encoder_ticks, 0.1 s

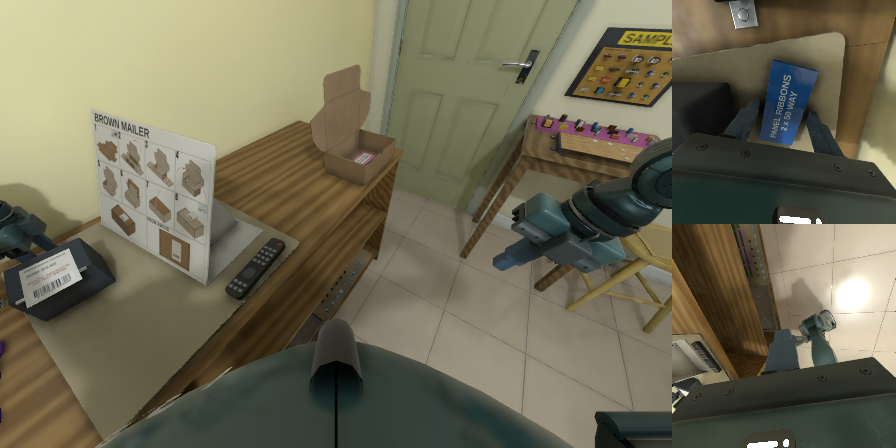R joints 94 88 -87 133 100 -78 74, 337 -287 942, 15 27 -95, -48 -82 -31, 0. L joints 67 64 -60 32 77 -87 93, 428 682 823, -1 0 -100, 80 60 -1, 66. Torso joints 330. Base. Head 0 45. Camera 111 0 1260, 71 0 -71, 0 -100 0
3123,3055,1062,3559,3190,1159,2895,0,2807,2776,1366,2417,2922,1059,3107,66,330,0,0,2048,2048,2561

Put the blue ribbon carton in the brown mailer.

3123,3055,1062,3559,3190,1159,2895,0,2808,2777,1366,2420,2922,1058,3108,63,330,0,0,2048,2048,2561
